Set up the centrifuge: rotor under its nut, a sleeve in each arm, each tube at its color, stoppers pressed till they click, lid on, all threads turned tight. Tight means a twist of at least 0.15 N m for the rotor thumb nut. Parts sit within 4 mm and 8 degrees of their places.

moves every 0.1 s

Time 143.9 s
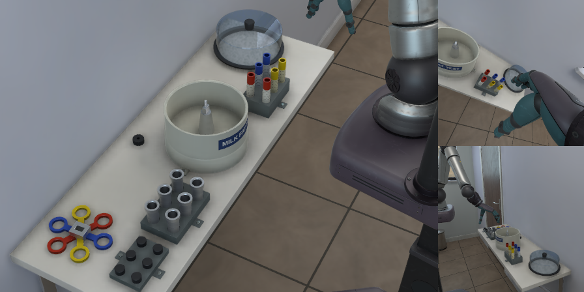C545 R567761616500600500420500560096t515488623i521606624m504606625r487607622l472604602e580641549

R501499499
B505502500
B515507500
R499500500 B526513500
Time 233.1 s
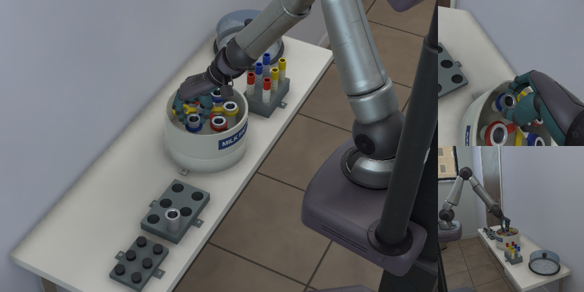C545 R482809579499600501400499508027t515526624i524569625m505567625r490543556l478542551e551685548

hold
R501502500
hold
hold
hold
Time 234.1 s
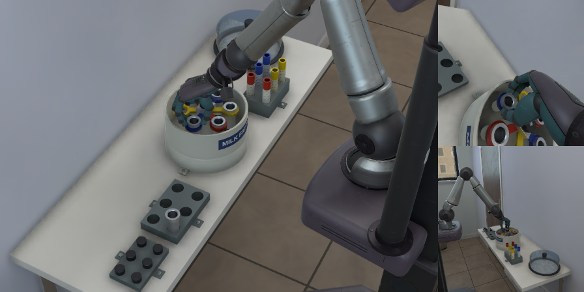C545 R482809579499600501400498508031t516523624i524570625m505568625r490543556l478542551e550686549

R501478495500497500500t500495500i499506500m501507500r500499502l500499501
R499472486500492500500r500497503l501497503
R497476470500486500500i500502500r500499505l500499504
R493487454500481499500r500499504l500499503
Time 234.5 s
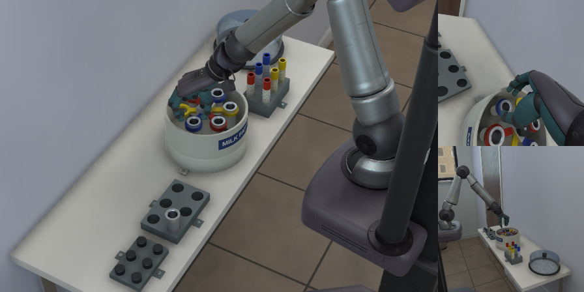C545 R482802574498600501400498499041t515519624i524575625m506574625r490541560l478540554e553682544

R491498441500477499500l500501504
R490505433499475499500r500500502l501499504
R490507431499475500500r500500502
R490508430499474500500m500501501r500500502l501499502
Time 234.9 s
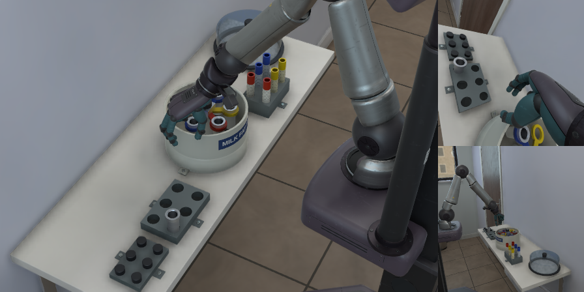C545 R478803554499600500404499473041t515519624i524575625m506575625r490541563l479539558e552682540

R490508430500474500500r500500502
R490508430500474500500r500500502l500500501e485505496
R490509430500474500500r500500502e483507496
R490509431500474500500
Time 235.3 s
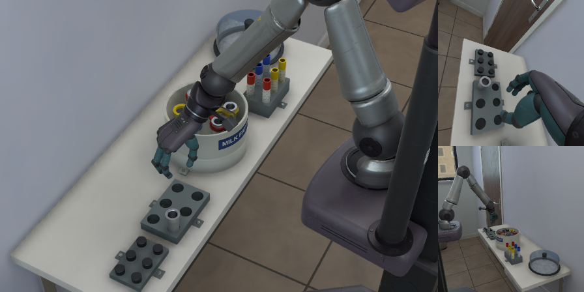C545 R475806532499600501415500447042t515519624i524575625m506576626r490541565l479539560e548683538

R491515438499476500500
R493523449499478500500
R495528466499482500500
R498526481500486500500
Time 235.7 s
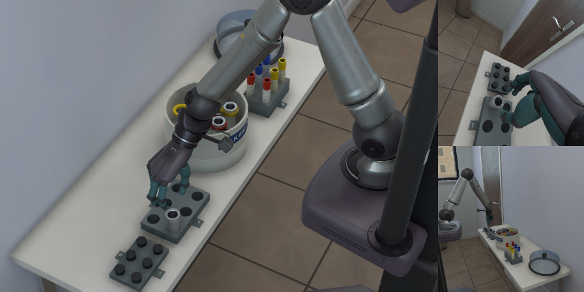C545 R472813517500600500430500429042t515519624i524575625m506576626r490541566l479539560e539687538

R500518492500491500500
R501510497
hold
hold
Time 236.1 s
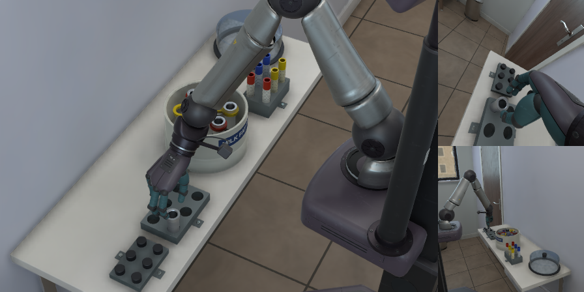C545 R472817515500600500434500425042t515519624i524575625m506576626r490541566l479539560e535691539

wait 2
R501504501
R501508501
R501514500
R501516500
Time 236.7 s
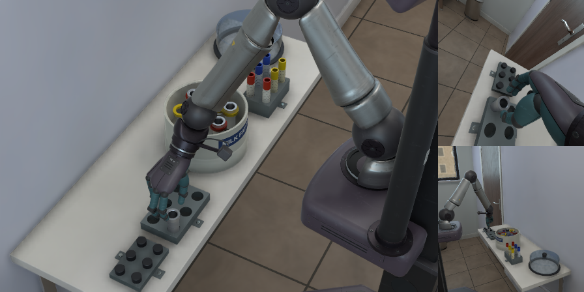C545 R472819515500600500434500425042t515519624i524575625m506576626r490541566l479539560e533692541

R501515500
R502512500t500505500i500495500m500494500
R502508500
R502506500i500495500m500494499e497506509
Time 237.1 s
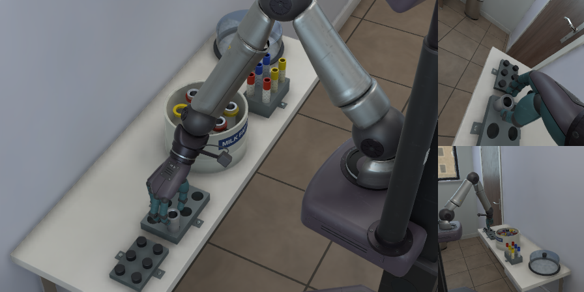C545 R472823515500600500434500425034t515522624i524572625m506571626r490541566l479539560e531695543

Rt500503500i500495500m500494500e498504507
Rt499503500i500495500
Rt499499500i500495500m500501500
Rt500501500i500499500m500498499
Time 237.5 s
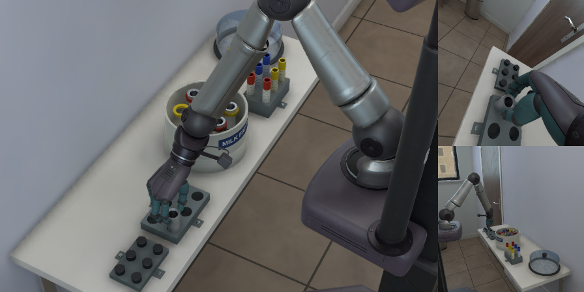C545 R472824515500600500434500425030t515523624i524567626m506568626r490541566l479539560e530696545

Rt501508498i499498499m500495498r500500499l500500499
Rt501514497i499496499m500493498r500500497l501500497
R501498500
R501492500i499494499m500493498r500500497l501500497
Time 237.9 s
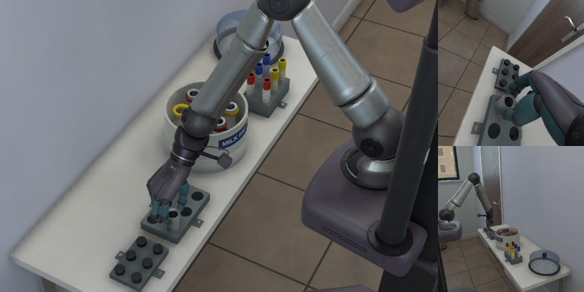C545 R472824515500600500434500425028t516524624i524567625m506567625r490540563l479539557e530696545

R501482500r500500497
R501464502500498500500t501512497i499494498l500500498
R502448506500496500500t501513497r500500497l500500498
R502439516500494500500l500500498
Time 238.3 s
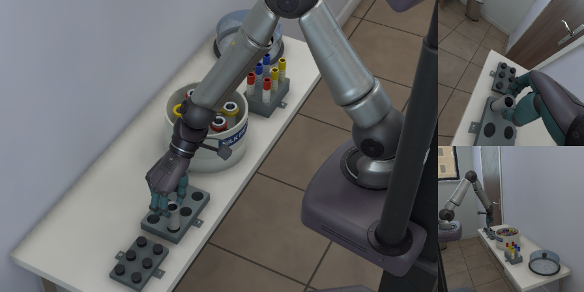C545 R472816516500600500435500424028t516524624i524566625m506567625r491540560l479539555e535690540

R503439529500493500500r500501497l500501498
R503449544500492500500t501515496i499493498m500492497l500501498
R503460557500491500500t501516496m500491497
R504471565500491499500i499492498r499501499l500501499e507501517
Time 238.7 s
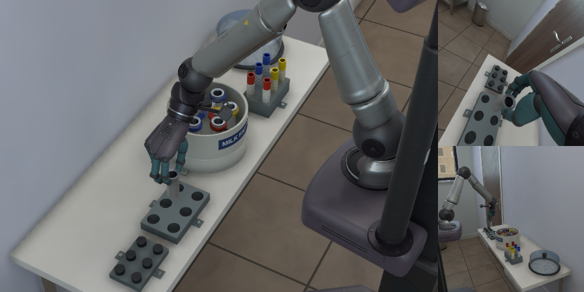C545 R472799527499600500441500419027t516525624i524566625m506567625r491541557l479540552e544684536

R504477570500491499500t501516496r499501499l500501499
R504480571500491499500
R504481572500491500500
R505481572500491500500r500501499
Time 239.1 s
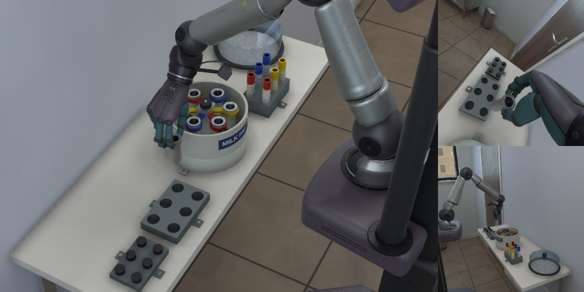C545 R472792549500600500450500414027t516525624i524566625m506567625r490542556l478541551e544686542

R504481572500491500500
R504481572500491500500
R504482571500491500500
R504487570500491500500
